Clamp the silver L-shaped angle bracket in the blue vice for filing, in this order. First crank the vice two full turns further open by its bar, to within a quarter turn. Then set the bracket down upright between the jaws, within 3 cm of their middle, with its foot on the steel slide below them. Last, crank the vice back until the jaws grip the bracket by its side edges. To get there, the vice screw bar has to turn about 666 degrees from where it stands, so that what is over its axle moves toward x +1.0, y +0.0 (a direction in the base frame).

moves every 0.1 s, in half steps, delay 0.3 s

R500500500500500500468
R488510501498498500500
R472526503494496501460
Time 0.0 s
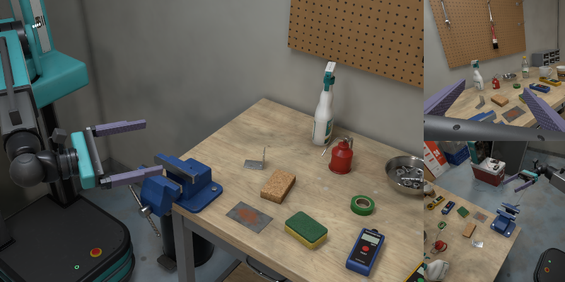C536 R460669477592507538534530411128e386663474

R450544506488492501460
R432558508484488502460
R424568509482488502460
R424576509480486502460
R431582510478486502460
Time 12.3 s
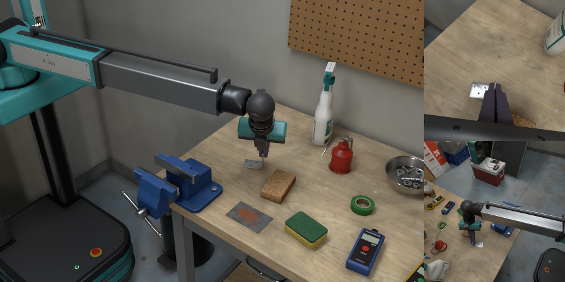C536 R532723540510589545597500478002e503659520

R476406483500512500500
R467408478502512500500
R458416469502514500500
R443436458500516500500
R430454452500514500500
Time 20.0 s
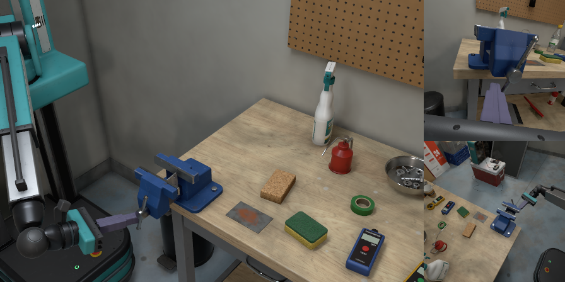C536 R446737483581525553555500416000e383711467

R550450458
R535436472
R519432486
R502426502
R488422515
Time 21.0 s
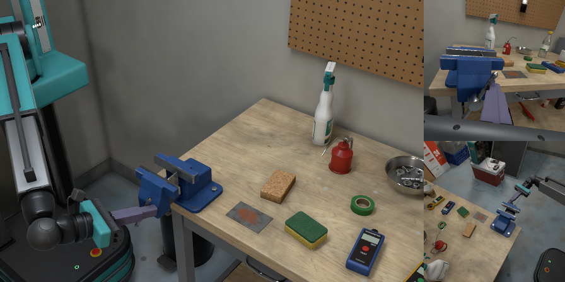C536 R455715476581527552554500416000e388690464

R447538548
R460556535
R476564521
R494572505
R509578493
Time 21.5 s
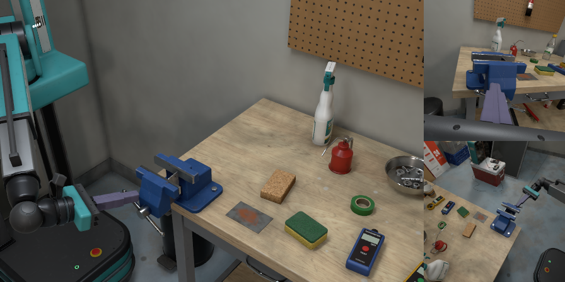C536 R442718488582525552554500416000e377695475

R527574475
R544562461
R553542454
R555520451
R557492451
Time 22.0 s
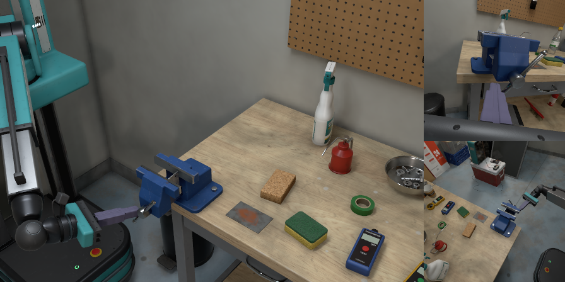C536 R445734486581524553555500416000e381710470

R557474451
R550454458
R535438472
R519428488
R506426499
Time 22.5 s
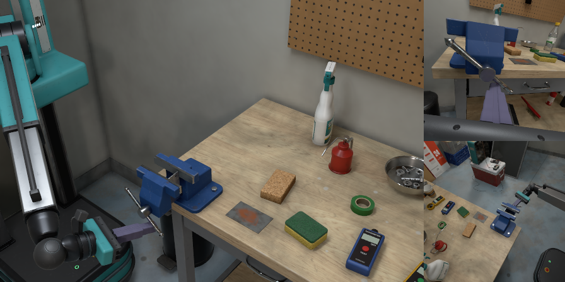C536 R457734476580526554556500417000e393707459

R491428513
R478438523
R471454527
R471472527
R476484521
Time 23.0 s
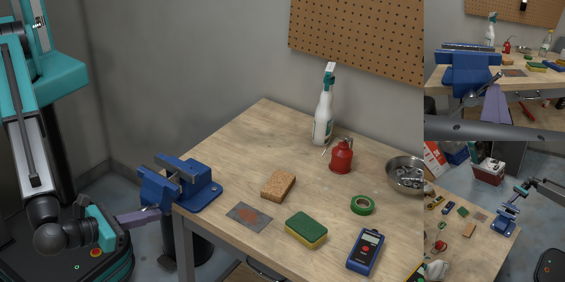C536 R459718475581526553555500416000e392692461

R482490516
R485494514
R485494514
R485494512
hold
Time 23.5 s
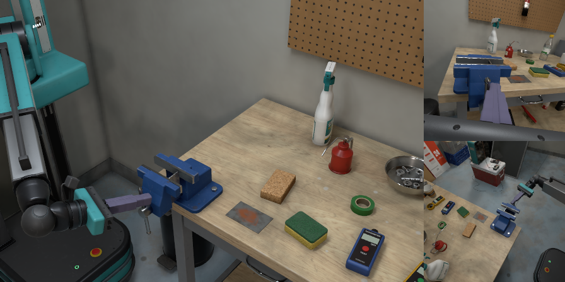C536 R453712480581526552554500416000e387689467

hold
R489494495
R488490479
R468478467
R454466463500498502540
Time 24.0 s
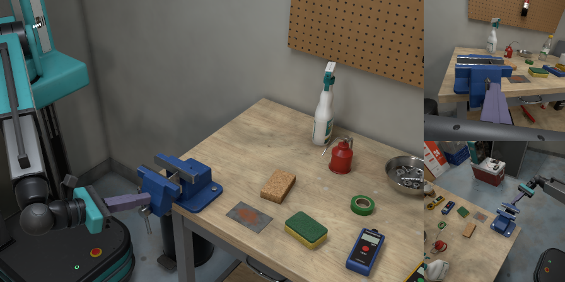C536 R453712480582526551553499415000e387689467

R444446472500498500540
R440426483500500500540
R440420489500500500540
R447426490500500500540
R459442491502500500540
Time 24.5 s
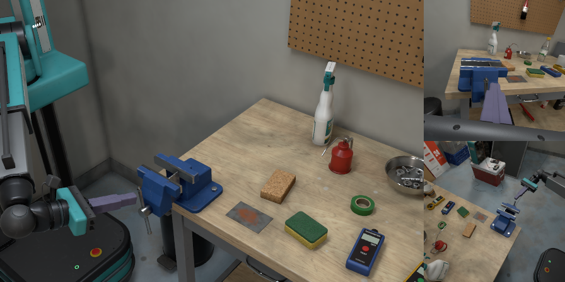C536 R440700472581526553554500416000e377679459

R473460493502498500540
R487480495500498500540
R496494498500500500540
R500500500500500498540
R500500500500500498540
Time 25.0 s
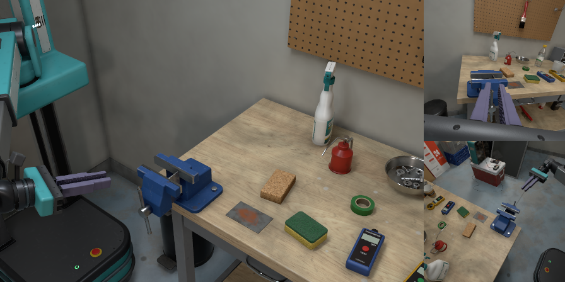C536 R431687470581526553555500416038e368667457

R500500500500500500540
R500500502500500500522
hold
R502500500
hold
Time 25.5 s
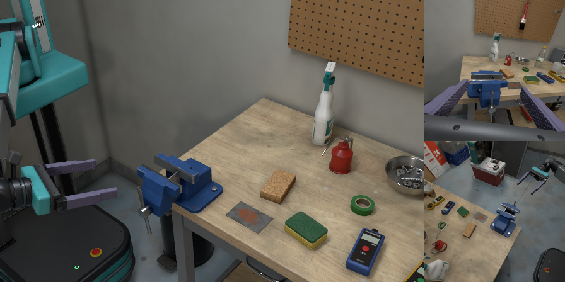C536 R431687470581526553555500416128e368667458

hold
hold
hold
hold
hold
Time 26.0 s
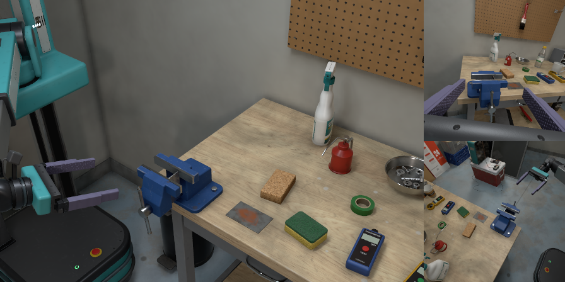C536 R431687470581526553555500416128e368667458

hold
hold
hold
hold
hold
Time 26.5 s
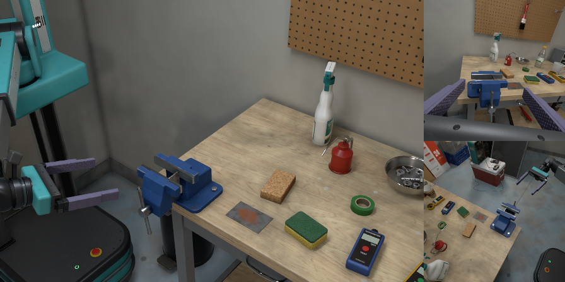C536 R431687470581526553555500416128e368667458

done
